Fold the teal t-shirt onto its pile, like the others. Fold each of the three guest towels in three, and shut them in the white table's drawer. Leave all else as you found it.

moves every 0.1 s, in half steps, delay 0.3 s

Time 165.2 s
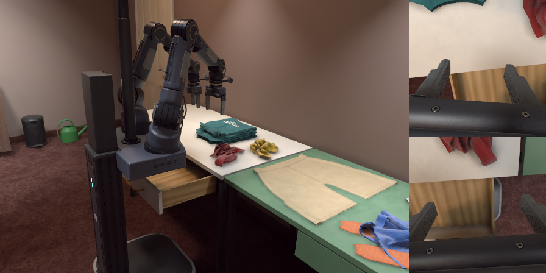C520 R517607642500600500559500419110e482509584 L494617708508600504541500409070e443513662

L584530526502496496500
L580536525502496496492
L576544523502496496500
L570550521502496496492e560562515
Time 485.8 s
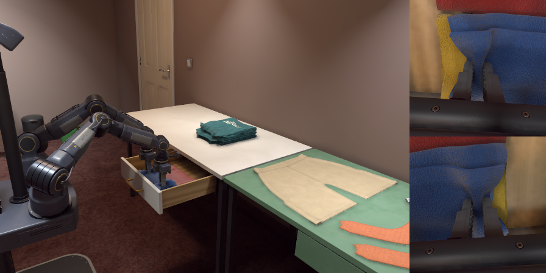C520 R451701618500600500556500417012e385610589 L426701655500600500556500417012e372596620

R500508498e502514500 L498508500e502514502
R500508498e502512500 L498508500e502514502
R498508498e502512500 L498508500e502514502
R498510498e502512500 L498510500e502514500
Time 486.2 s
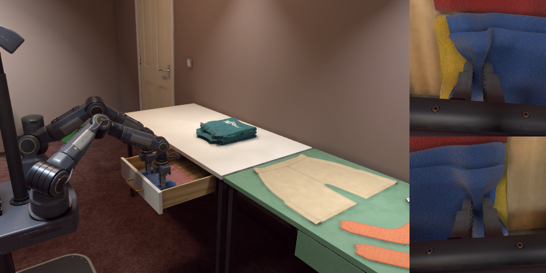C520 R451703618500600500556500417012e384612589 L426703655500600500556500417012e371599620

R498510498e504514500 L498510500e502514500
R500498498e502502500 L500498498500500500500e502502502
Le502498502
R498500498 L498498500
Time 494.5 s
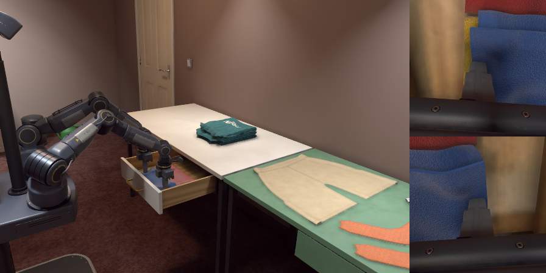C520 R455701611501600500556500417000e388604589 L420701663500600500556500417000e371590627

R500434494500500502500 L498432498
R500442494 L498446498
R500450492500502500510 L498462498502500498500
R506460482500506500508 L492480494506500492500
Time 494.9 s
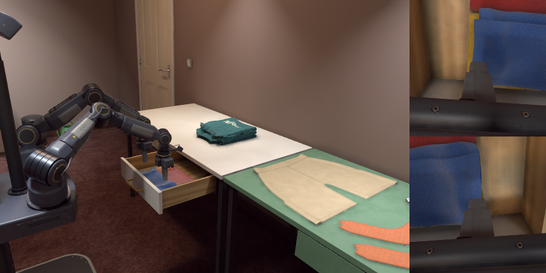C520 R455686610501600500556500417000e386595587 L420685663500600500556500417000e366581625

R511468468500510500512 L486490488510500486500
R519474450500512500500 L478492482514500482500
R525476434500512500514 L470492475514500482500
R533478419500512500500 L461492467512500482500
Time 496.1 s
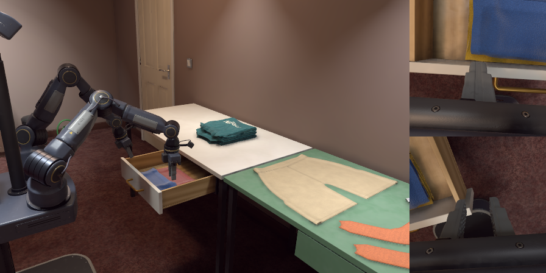C520 R470667571500600500536501407036e397581572 L403676649532592522556500417000e345557610

R505484418500514500507 L479516470514500480500
R503486422500514500500 L484522474514500482500
R503488426500512500507 L488526478514500482500
R501490430498512500500 L492526484512500482500
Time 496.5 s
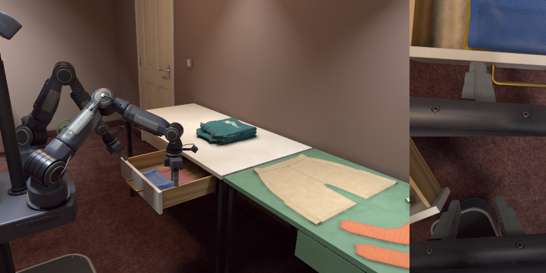C520 R473664553500600500526500404051e401577566 L398677642546583531556500417000e346557606

R499492432498512498506 L494530488512500482500e556546503
R499496440500512498500 L498534496510500484500
R499498446500510500505 L502540500508500488500
R499498452500510500500 L506546504506500490500
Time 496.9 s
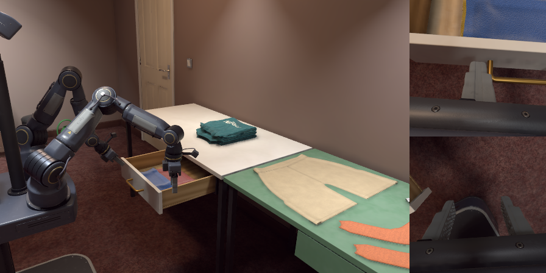C520 R473662537500600500517500401064e405575560 L395683638556573538556500417000e357565604

R499498458500510500500 L506550506506500492500
R498498476 L502532502
L500508500
hold
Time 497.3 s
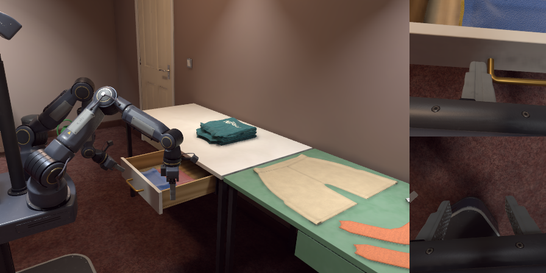C520 R473662525500600500509500400070e408575556 L396693638562566543556500417000e370579605

R498498500
hold
L504498506
L510498510
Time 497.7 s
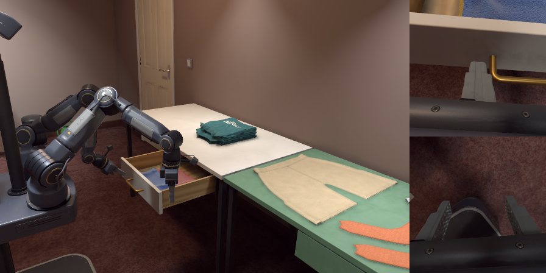C520 R473662523500600500507500400070e408575556 L397696639563565543556500417000e371581605

L514498512
L514498510
L512498510
L514500512
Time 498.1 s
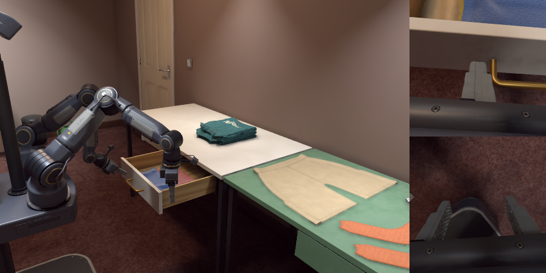C520 R473662523500600500507500400070e408575556 L399696640563565543556500417000e371581606

L518500514
L522498516
L532498523
L551498537502500496500
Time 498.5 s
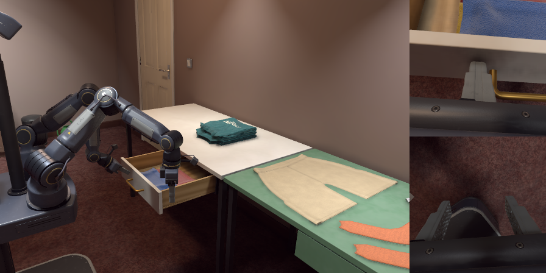C520 R473662523500600500507500400070e408575556 L402696643563565543556500417000e370580608

L561498543
L563498545
L565496547
L567496549
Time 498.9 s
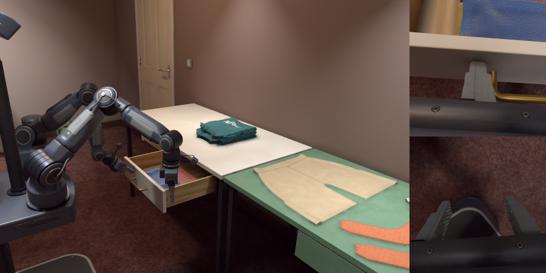C520 R473662523500600500508500400070e408575556 L409696647562565543556500417000e370580610

L567496549
L569496549
L569496549
L569494547
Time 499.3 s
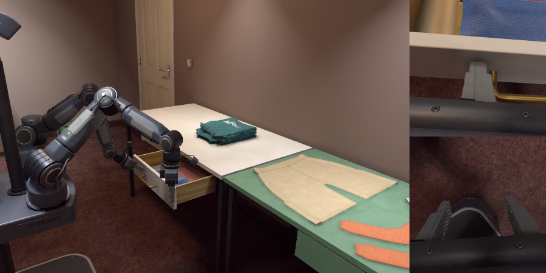C520 R473662523500600500507500400070e408575556 L420696655562566543556500417000e370582613

L567494547
L567494547
L567494547
L567494545
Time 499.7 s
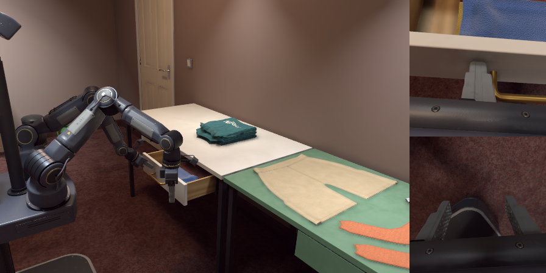C520 R473662523500600500507500400070e408575556 L434696665562566543556500417000e372587618

L567494545
L563494543
L561494541
L557494537
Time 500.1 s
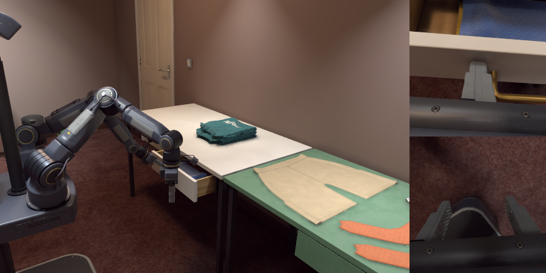C520 R473662523500600500507500400070e408575556 L444696672562566543557500418000e374591620

L551494533
L545494529
L540494527
L534494523
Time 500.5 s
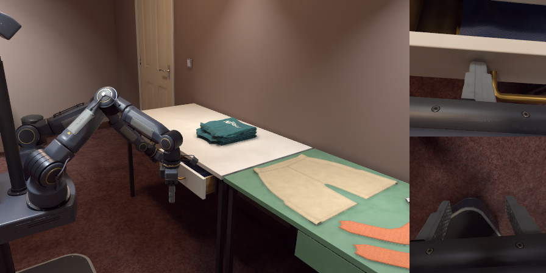C520 R473662523500600500507500400070e408575556 L456696680562566543557500418000e376600624

L530494519
L524494516
L518494510
L514494508
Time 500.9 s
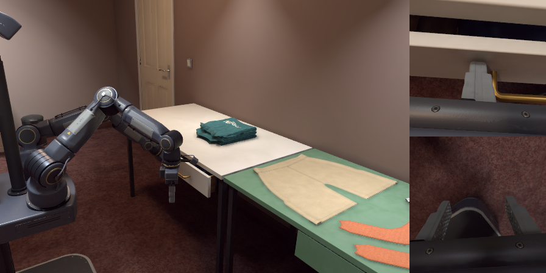C520 R473662523500600500507500400070e408575556 L461696684562566543557500418000e377605626

hold
hold
hold
L514494508
L518492510
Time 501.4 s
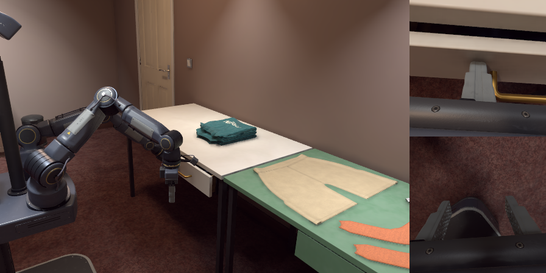C520 R473662523500600500507500400070e408575556 L462696685562566543557500418000e377605626

L520492512
L520492512
L520492512
L518492510
L518492510
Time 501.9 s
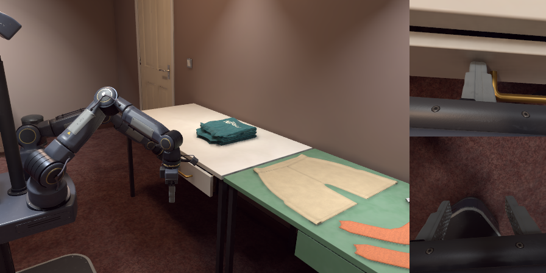C520 R473662523500600500507500400070e408575556 L463696685562566543557500418000e378606627

L520492512
L520492512
L520492512
L518492510
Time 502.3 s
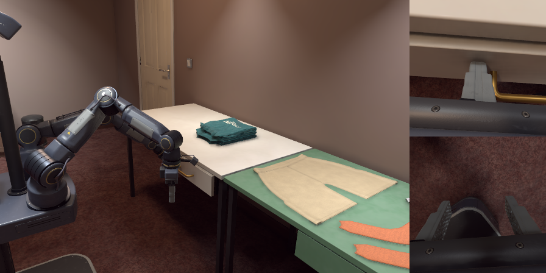C520 R473662523500600500507500400070e408575556 L465696687562566543557500418000e378609627

L518492510
L518492510
L518492510
L518492510
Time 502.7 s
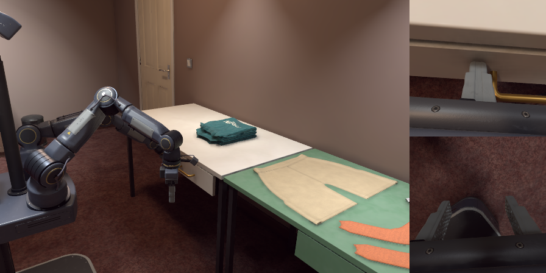C520 R473662523500600500507500400070e408575556 L467696688562566543557500418000e378610628

L518492508
L518492510
L522492512
L524492514
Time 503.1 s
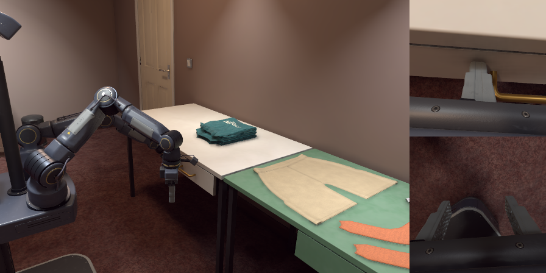C520 R473662523500600500507500400070e408575556 L467696688562566543557500418000e378612628

L500500500500500500500
hold
L500500500
hold
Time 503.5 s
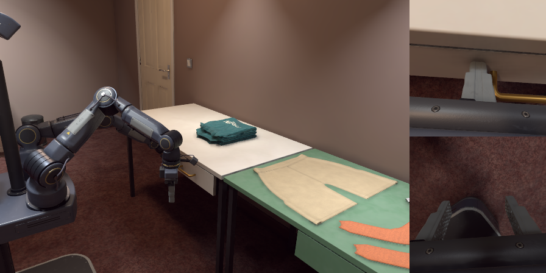C520 R473662523500600500508500400070e408575556 L467696688561566543557500418000e378612628

hold
hold
L484496492500500498510
L466490483
L454486477
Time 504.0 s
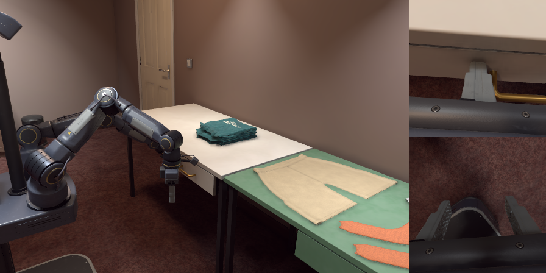C520 R473662523500600500507500400070e408575556 L468696688561567543557501418000e378611628

L448484475498502502518
L446482475494502506500
L444478477492500510517
L442476479490500512500
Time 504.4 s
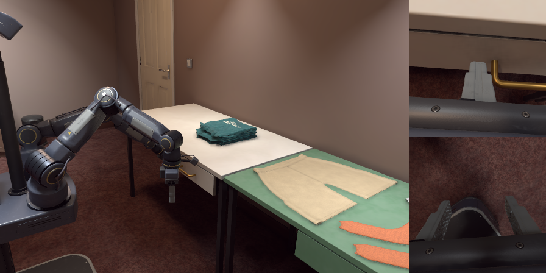C520 R473662523500600500507500400070e408575556 L460694685562566542557500418003e375600627

L438474479490500514510
L436470481490500514500
L438466481490500514510
L438462485490500514500
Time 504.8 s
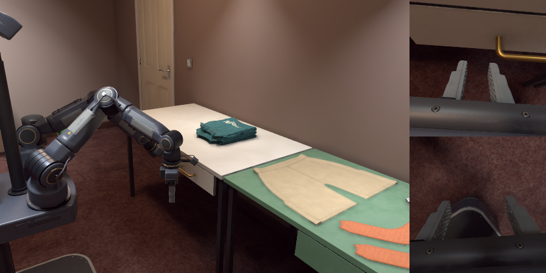C520 R473662523500600500507500400070e408575556 L448690680557573538556500417034e369587628

L440460487490500514509
L442460489490500514500
L444458491490500514507
L446456495492500512500
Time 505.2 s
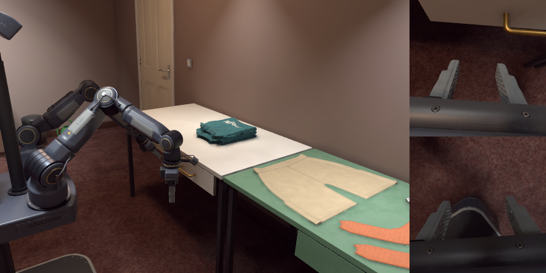C520 R473662523500600500507500400070e408575556 L434682676549581532556500417054e360575628

L450458497492500510507
L454460499492498510500
L462464501494498510500
L478476500
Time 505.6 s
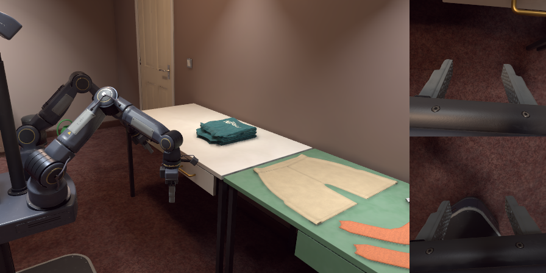C520 R473662523500600500507500400070e408575556 L422673675541587527556500417069e350566627

hold
hold
hold
hold
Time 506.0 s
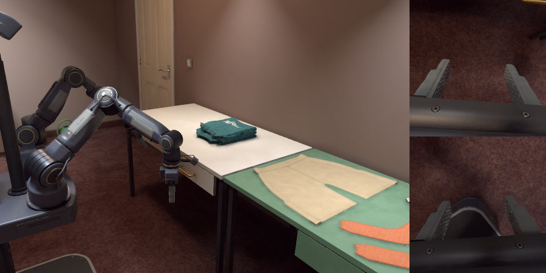C520 R473662523500600500507500400070e408575556 L416667675536590524557500418070e346563627

L498498498
hold
hold
hold
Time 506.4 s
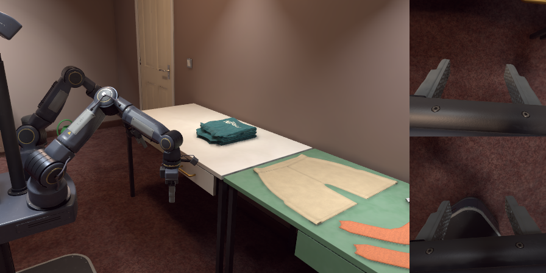C520 R473662523500600500507500400070e408575556 L416667675536590524557500418070e346563626

hold
hold
hold
hold
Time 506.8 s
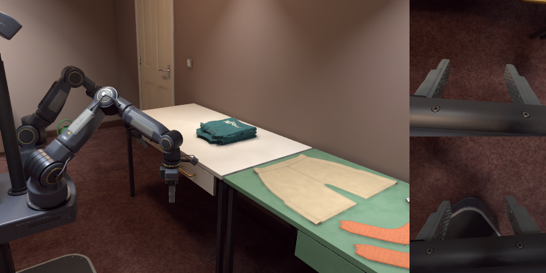C520 R473662523500600500507500400070e408575556 L416667675536590524557500418070e346563626

done
